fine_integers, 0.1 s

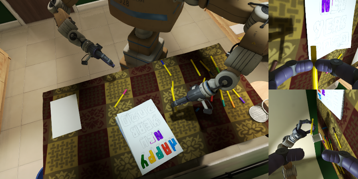R 447 66 169, 13 97 -21, -32 -16 -94, 24, tips 0 -21 130, 0 20 131. L 476 399 105, 37 -50 -78, 67 -44 60, 2, tips 0 11 131, 0 -8 131. Camera 753 387 734, -37 -27 -89, -48 88 -6
44695,6624,16906,-17397,3847,1159,2448,0,-2091,13042,0,2018,13060,47614,39931,10469,22188,10974,1486,229,0,1064,13064,0,-825,13123

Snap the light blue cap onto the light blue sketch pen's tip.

45352,7819,15825,-17577,2997,83,2460,0,-2084,13043,0,2034,13061,48643,34607,11030,21084,8601,2021,0,0,362,12604,0,388,12393
